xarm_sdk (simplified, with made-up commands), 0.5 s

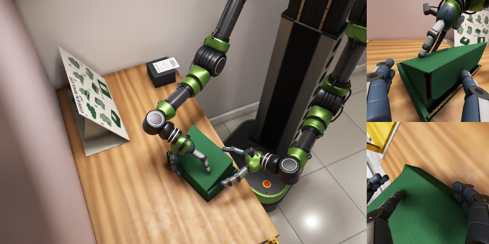R 641 -20 96, 7 50 -86, 45 -79 -42, 101, tips 0 -60 145, 12 58 147, -12 59 146. L 563 59 113, 66 -69 -29, -72 -69 0, 126, tips 0 75 145, 12 -74 146, -12 -74 146. Base. Camera 1113 364 1158, -46 -41 -79, -66 75 -1
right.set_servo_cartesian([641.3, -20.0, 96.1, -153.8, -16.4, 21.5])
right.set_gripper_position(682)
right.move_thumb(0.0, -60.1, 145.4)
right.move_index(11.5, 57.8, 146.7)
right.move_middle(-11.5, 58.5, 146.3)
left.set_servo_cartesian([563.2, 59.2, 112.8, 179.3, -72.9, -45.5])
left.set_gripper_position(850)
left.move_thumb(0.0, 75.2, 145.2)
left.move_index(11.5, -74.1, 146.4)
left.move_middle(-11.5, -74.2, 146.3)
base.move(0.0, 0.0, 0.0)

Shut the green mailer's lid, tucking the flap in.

right.set_servo_cartesian([640.3, -19.4, 82.9, -154.1, -16.2, 21.6])
right.set_gripper_position(656)
right.move_thumb(0.0, -58.7, 145.9)
right.move_index(11.5, 57.7, 146.6)
right.move_middle(-11.5, 55.0, 147.0)
left.set_servo_cartesian([559.6, 60.3, 91.7, 179.6, -69.7, -45.6])
left.move_thumb(0.0, 69.9, 147.0)
